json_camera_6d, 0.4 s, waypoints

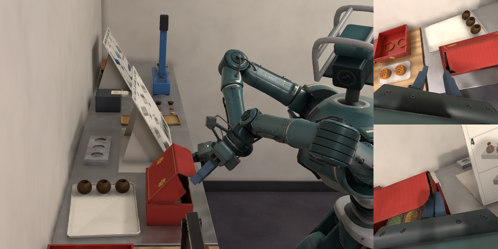R -31 117 1617, -96 27 9, 2 -25 97, 2. L 29 142 1378, -70 70 16, 24 2 97, 38. Base. Camera 1633, 5 -94 -34
{"right": {"position": [-0.031, 0.117, 1.617], "rotation": [-0.282, -0.929, -0.239, 0.017, -0.254, 0.967], "gripper": 0.002}, "left": {"position": [0.029, 0.142, 1.378], "rotation": [-0.673, -0.717, 0.180, 0.240, 0.018, 0.970], "gripper": 0.038}, "base": [0.000, 0.000, 0.000]}

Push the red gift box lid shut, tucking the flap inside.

{"right": {"position": [-0.031, 0.118, 1.617], "rotation": [-0.282, -0.929, -0.239, 0.019, -0.255, 0.967], "gripper": 0.000}, "left": {"position": [0.009, 0.105, 1.404], "rotation": [-0.590, -0.447, 0.673, 0.723, 0.079, 0.686], "gripper": 0.067}, "base": [0.000, 0.000, 0.000]}
